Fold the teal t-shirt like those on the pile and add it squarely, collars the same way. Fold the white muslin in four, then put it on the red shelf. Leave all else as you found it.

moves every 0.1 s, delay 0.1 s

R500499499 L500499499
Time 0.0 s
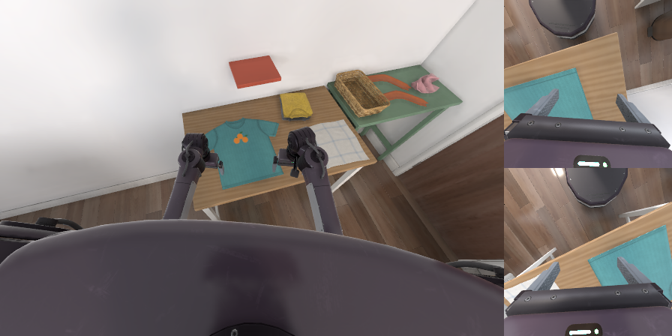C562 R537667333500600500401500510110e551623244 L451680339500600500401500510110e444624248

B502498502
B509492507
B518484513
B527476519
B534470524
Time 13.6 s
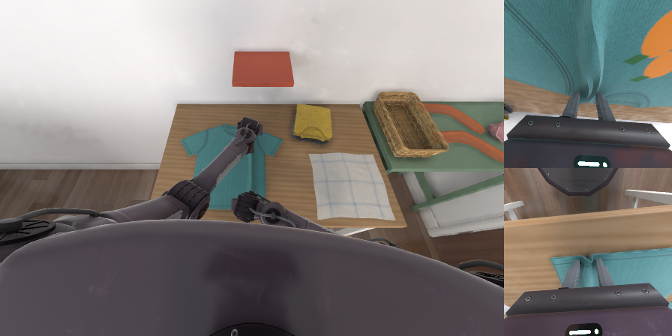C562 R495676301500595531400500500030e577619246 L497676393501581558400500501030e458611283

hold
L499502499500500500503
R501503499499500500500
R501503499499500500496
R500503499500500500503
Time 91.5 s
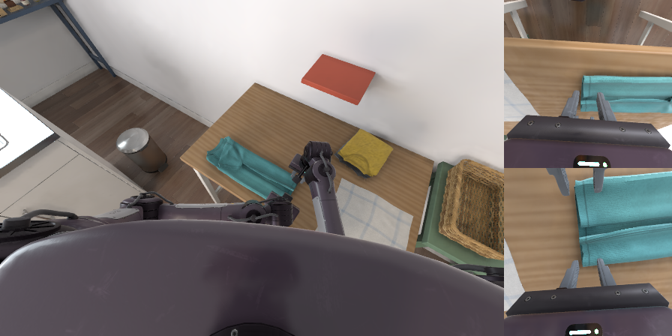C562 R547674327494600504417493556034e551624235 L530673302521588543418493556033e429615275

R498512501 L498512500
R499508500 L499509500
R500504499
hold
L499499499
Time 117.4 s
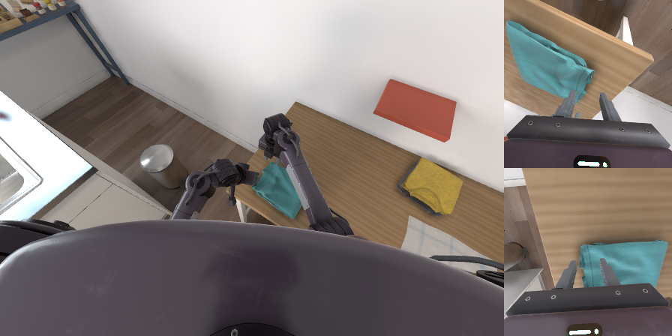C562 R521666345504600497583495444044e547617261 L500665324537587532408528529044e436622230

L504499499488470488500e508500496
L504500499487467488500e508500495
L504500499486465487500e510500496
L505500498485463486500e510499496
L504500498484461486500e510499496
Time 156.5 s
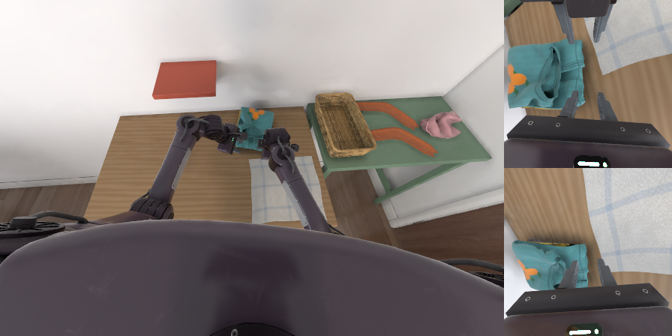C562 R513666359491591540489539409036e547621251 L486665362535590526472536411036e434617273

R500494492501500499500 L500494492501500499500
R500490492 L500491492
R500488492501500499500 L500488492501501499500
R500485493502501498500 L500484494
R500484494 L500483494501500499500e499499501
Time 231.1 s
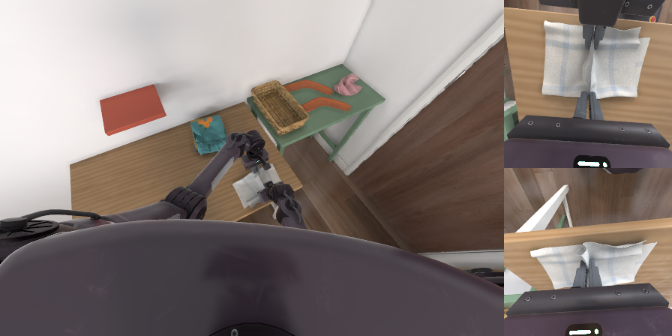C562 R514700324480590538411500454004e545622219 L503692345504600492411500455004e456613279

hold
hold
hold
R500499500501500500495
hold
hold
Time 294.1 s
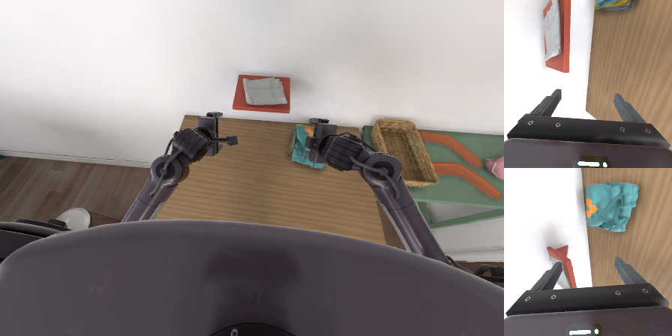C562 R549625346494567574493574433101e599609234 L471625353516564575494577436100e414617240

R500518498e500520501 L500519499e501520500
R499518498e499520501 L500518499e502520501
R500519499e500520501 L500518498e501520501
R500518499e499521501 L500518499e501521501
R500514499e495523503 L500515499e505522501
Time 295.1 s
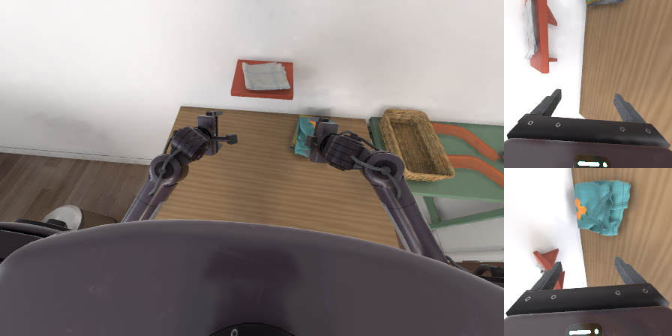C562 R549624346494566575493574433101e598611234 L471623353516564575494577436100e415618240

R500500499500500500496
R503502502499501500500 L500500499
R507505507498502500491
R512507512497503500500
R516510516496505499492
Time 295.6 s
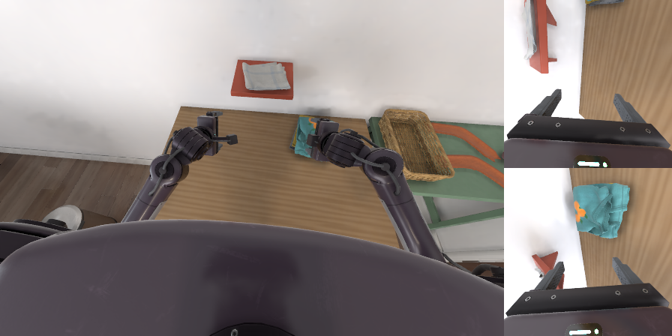C562 R551625348495568573492573432092e597611236 L471624353516564575494577436100e414618240

R519512518496506499500
R520512520495506499494
R519511520495507499500
R517511521495507499493
R515511521495507499500
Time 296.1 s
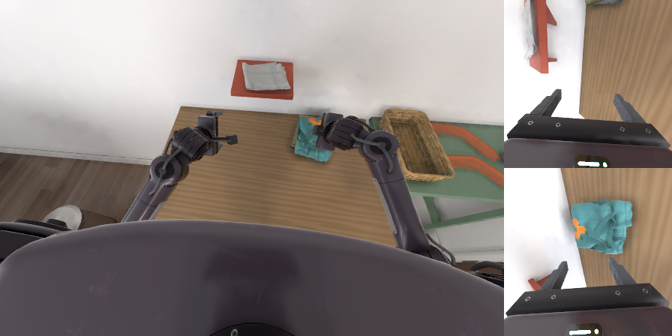C562 R562632359505575566485566427072e592613245 L471624353516564575494577436100e414618240

R513511520495507499496
R511510520495505499500
R510510520496502500496
R508509520496501500500
R508509520496501500496
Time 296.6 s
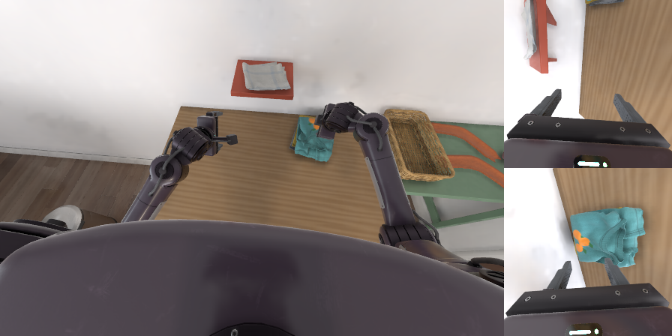C562 R568639372511581558479559422063e588611257 L471624353516564575494577436100e414618240

R508509520496501500500
R507509520496501500496
R506507520496500500500
R505507520496500500497
R505507518496501500500
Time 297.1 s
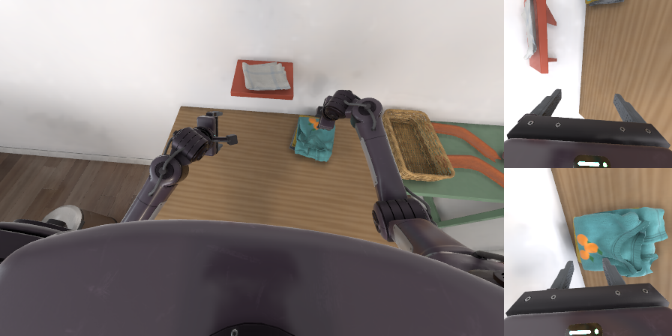C562 R572644384511585551478552418052e585606270 L471624352516564575494577436100e414618240

R504506517496501500500
R502505514
R501503510498500500500
R501501504
R500499501
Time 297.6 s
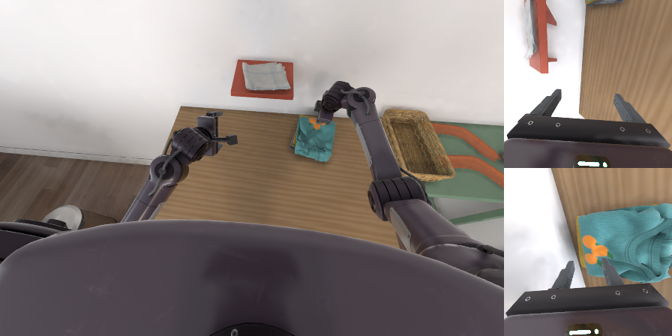C562 R574648392512588545477547415052e581599280 L471624352516564575494577436100e414618240

hold
hold
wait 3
R500499500
hold
R499499499
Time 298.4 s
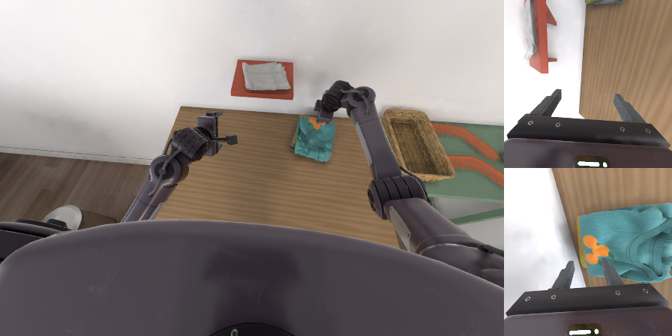C562 R574648392512588545477547415052e581599281 L471624352516564575494577436100e414618240

hold
hold
R501499498
R503499497500501500500 B500500502
R505499496 B500500504
R506499496500501500500 B500499506
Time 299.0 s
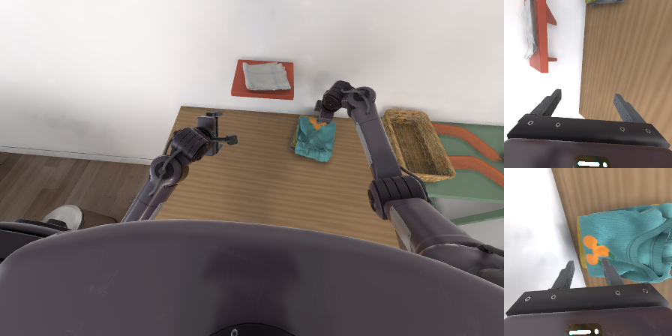C562 R575648392512588545476547415052e581599281 L471624352516564575494577436100e414618240

R508499495500502500500 B500499508
R510499493500502500500 B500499510
R512499492500502500500 B500499511
R514499491500503500500 B501499512
R516499490500503500500 B501499514
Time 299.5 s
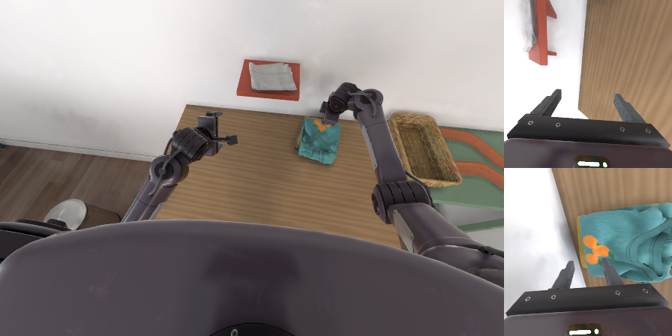C562 R581648389514588545473547416052e584600278 L471624352516564575494577436100e414618240

R517500490500503500500 B500499516
R518499489500503500500 B500499517
R519498486500504500500 B500499518
R519499485500504500500 B500499519
R521499486500504500500 B501498520
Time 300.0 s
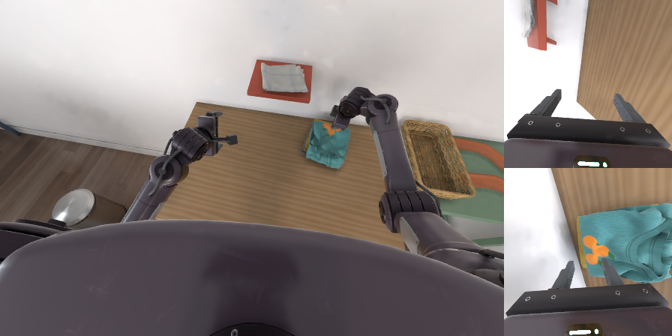C562 R591648383517588544467547418052e588602273 L471624352516564575494577436100e414618240

R522499485500504500500 B501498521
R522500484500504500500 B501498522
R523500482500505500500 B500499522
R522499481500505499500 B500499523
R522498481500505499500 B500498524
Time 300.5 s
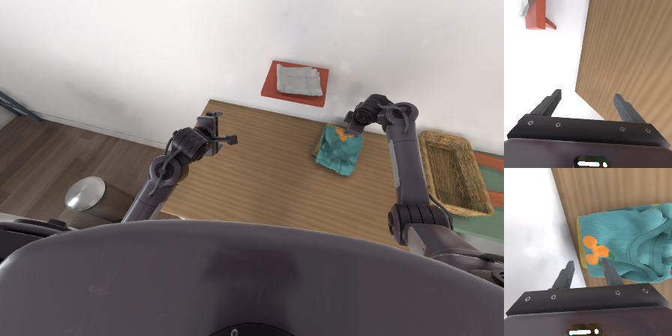C562 R603648374520588542461547421052e592604265 L471624352516564575494577436100e414618240

R522498481500505500500 B501498524
R523500481500505500500 B501498523
R522500480500505500500 B501498523
R521499480500504500500e502504488 B500498523
R521499479500504500500 B500498523
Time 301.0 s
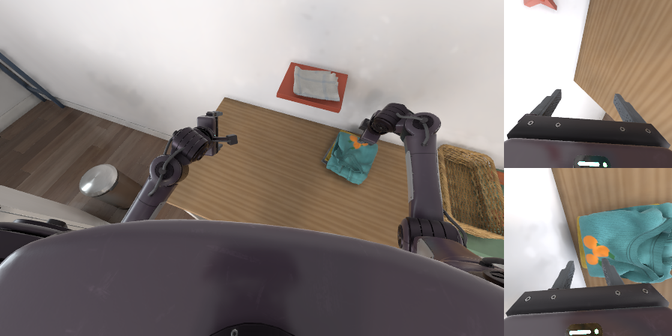C562 R616648364524588540454547425052e596606257 L471624352516564575494577436100e414618241

R519499479500504500500 B501498523
R518498480500505500500 B501499522
R517499482500505500500 B500499521
R516499482500504500500 B500498520
R515499481500504500500 B501498519
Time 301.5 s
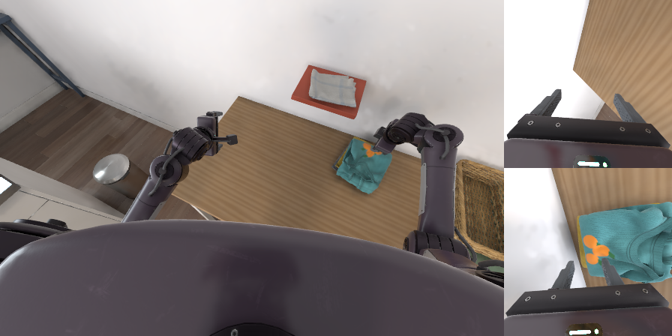C562 R627648354528588538447547429052e597608250 L471624352516564575494577436100e414618240

R515499482499504500500 B501499518
R513499484499503500500 B500499516
R510499485500503500500 B500499515
R509499485 B500499514
R509499487500502499500 B500499512
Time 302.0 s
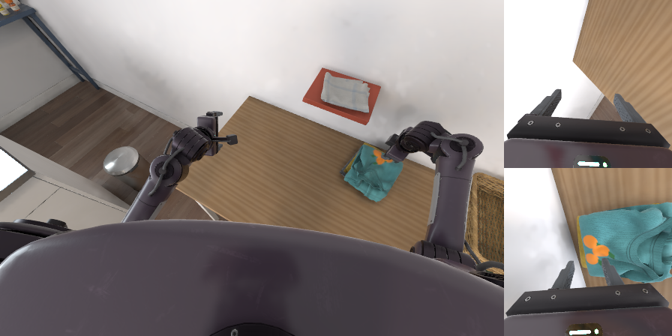C562 R634648345530588536443547433052e598609245 L471624353516564575494577436100e414618241

R508498489500503499500 B500499511
R506499491 B500499509
R504499493500501500500 B500499507
R503499494500501500500 B501500505
R502499495 B501500504
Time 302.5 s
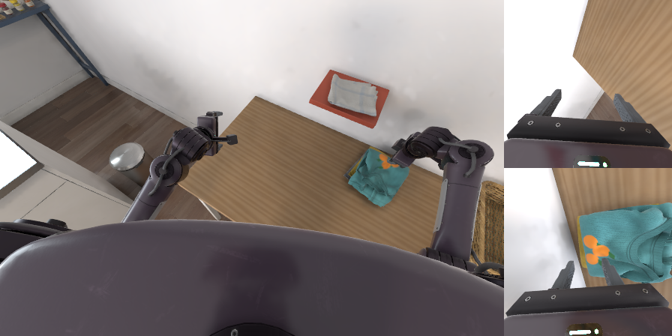C562 R638648340531588535441547434052e599609241 L471624353516564575494577436100e414618240

hold
hold
hold
R500500500499500501500
R501501502497499502497
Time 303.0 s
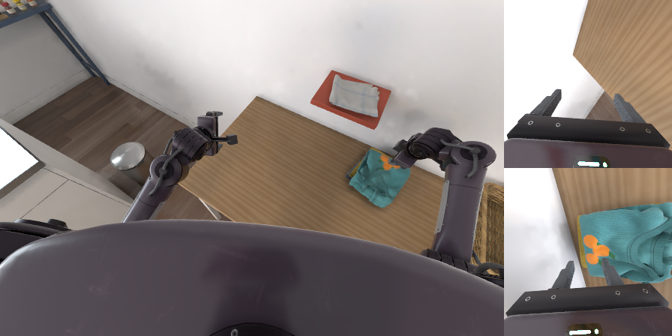C562 R639648339531588535441547435052e599609241 L471624353516564575494577436100e414618240

R503503504495499503500
R504504505494499505500
R504505505494498506500
R504505505494498505500
R504505504494499505500
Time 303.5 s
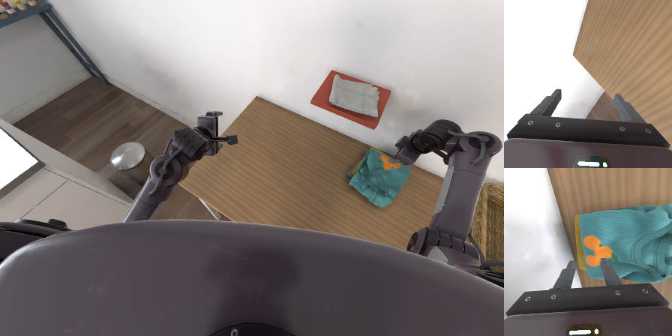C562 R642651342522594526439535429049e599606251 L471624353516564575494577436100e414618240

R503504504494499505500
R503504505494498505500
R504504505494498505500
R505504505494499505497
R504503505494499505500
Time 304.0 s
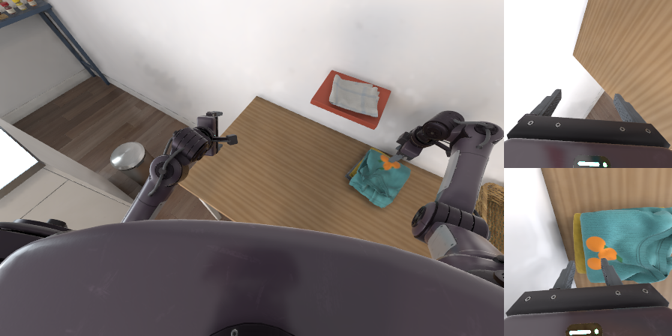C562 R644654345512598515438519424049e601598264 L471624353516564575494577436100e414618240

R502502503495498504500
R501501501497499502500
R500500500
R499499499499500500500
hold
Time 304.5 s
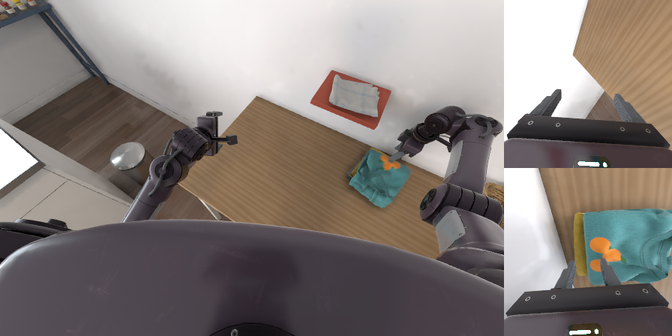C562 R646656347506599508439511422046e603591271 L471624352516564575494577436100e414618240

hold
R499498499
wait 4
R498498499
hold
R497498499
hold
hold
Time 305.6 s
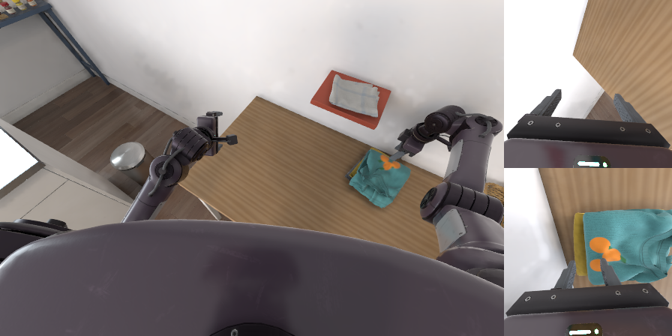C562 R646656347506599508439510422046e603590272 L471624352516564575494577436100e414618240

hold
R499500498
R499502499
R499503499
R499503499
R499504498
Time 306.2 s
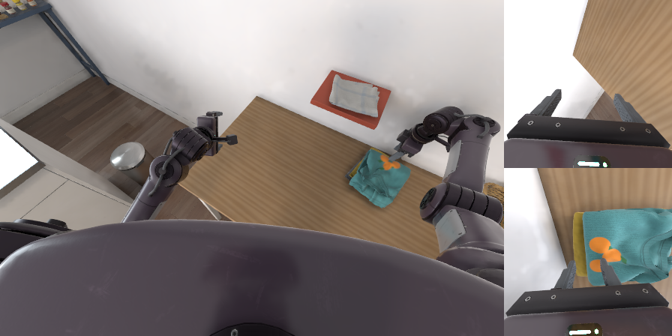C562 R646657347506599508439510422046e603590272 L471624352516564575494577436100e414618240

R499504499
R499504499500500501500
R499504499
R499504499
R499504499
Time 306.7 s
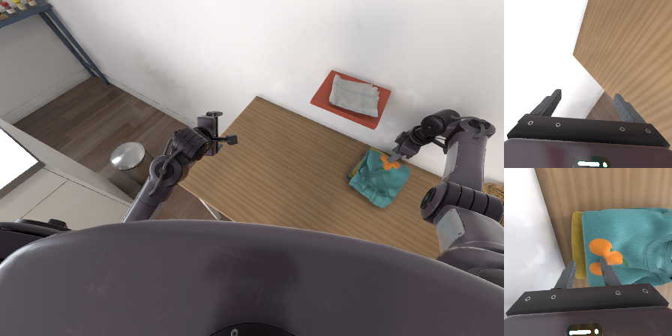C562 R646660347505600508439509421046e603590272 L471624352516564575494577436100e414618240

R499504499
R499504499
R499504498499500500500
R499504499
R499503500
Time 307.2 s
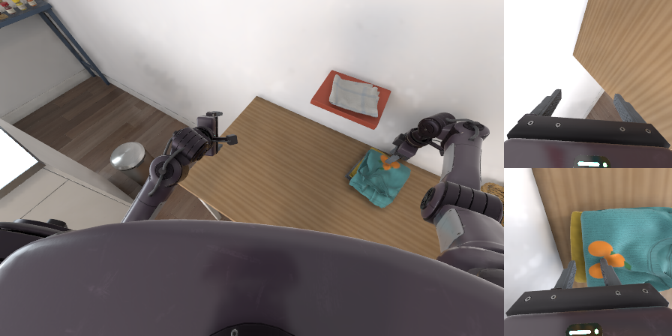C562 R646663347505600507439509421046e603590272 L471624352516564575494577436100e414618240

R498504499
R499504499500500500500
R499504498
R499504499
R498504499500500500500
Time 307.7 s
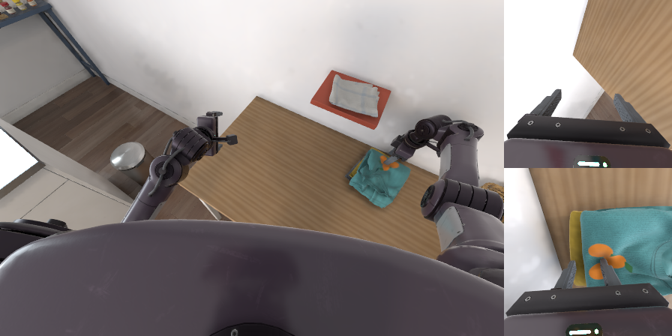C562 R646666348505600506439508421046e602589273 L471624352516564575494577436100e414618240

R498504499
R499505499
R499505499
R498498498
hold
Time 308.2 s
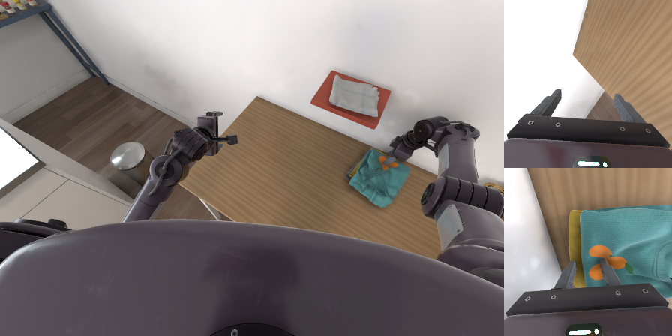C562 R647668348505600506439508421046e603588275 L471624353516564575494577436100e414618240

R499501499
hold
hold
hold
R497501497500500500494
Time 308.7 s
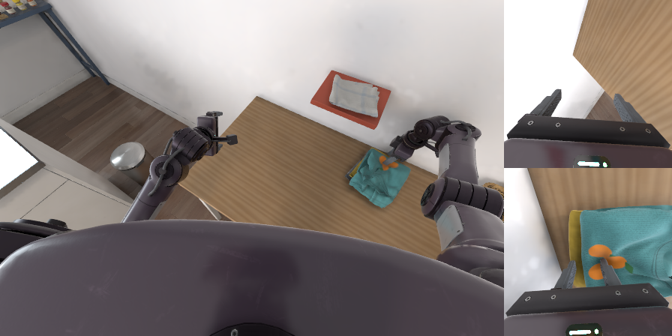C562 R646667348505600506439508421046e602588274 L471624353516564575494577436100e414618240

R496501496500500500487
R495501495
R495501495500500500481
R495501496
R496501497500500500490
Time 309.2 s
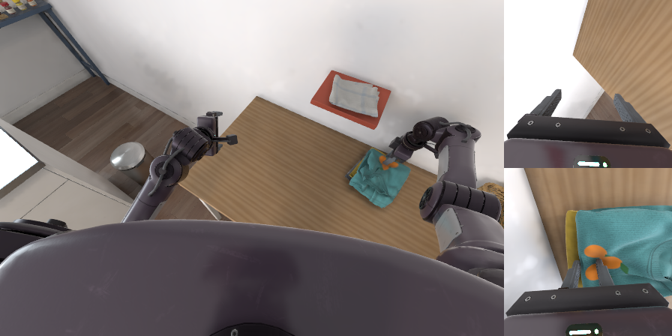C562 R645668347505600506439507421027e602590273 L471624353516564575494577436100e414618240

R496501497500500501490
R497500497500500501494
R497501497
R496501496500500500494
R496501496500500500494
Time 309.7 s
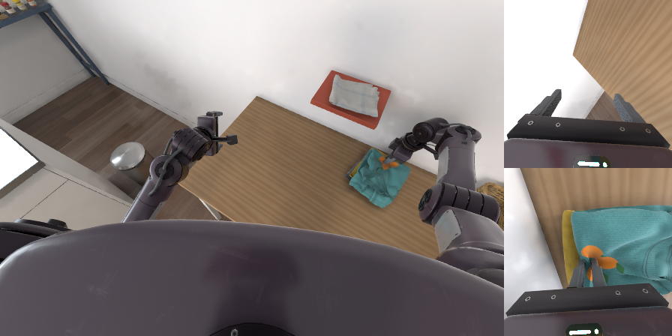C562 R644668346504600506439507421013e602591272 L471624353516564575494577436100e414618240

R496501496
hold
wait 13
R498500497
R498499498
R498497498
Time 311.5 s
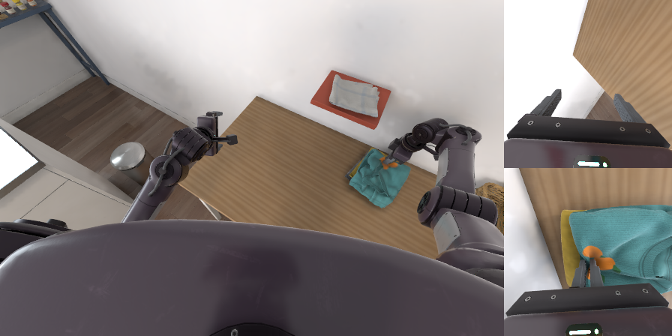C562 R644667345504600506439507421007e602592271 L471624352516564575494577436100e414618240

R499495498500500499500
R499495499
R500494500
R500495501501500499500
R501496501502500498500
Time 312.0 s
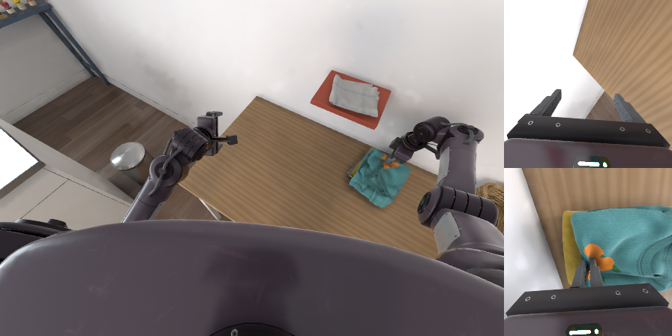C562 R644666345505600506439508421007e602592271 L471624352516564575494577436100e414618240

R501498501502500498500
R501498501503500498500
R502498502503500498500
R502497503502500498500
R502498503502500498500
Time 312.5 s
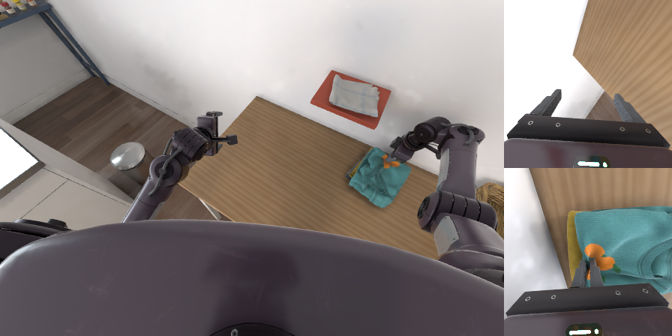C562 R645665347508599510439513422007e602594268 L471624352516564575494577436100e414618240

R503498503503500498500
R504498503503500498500
R504498504503500498500
R503498504502500498500
R502498504502500498500
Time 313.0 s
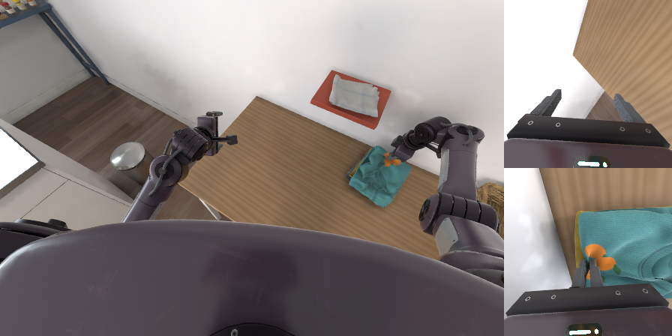C562 R648665349512598515440519422007e603594268 L471624352516564575494577436100e414618240

R502498503502500499500
R502499501502500499500
hold
hold
hold
